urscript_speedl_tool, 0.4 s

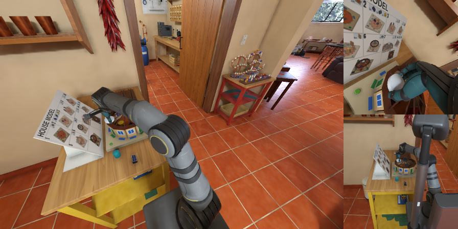R -337 423 453, -2 100 1, -60 -2 80, 42, tips 14 13 106, 18 69 106, 3 67 106. Base. Camera 614, 0 65 76, 100 0 0

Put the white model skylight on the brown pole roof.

speedl(in_tool([-0.170, 0.148, 0.004, -0.01, -0.02, 0.36]), a=5)
rq_move(168)
set_thumb([0.000, 0.000, 0.000])
set_index([0.000, 0.000, 0.000])
set_middle([0.000, 0.000, 0.000])
set_base([0.000, 0.000, 0.000])
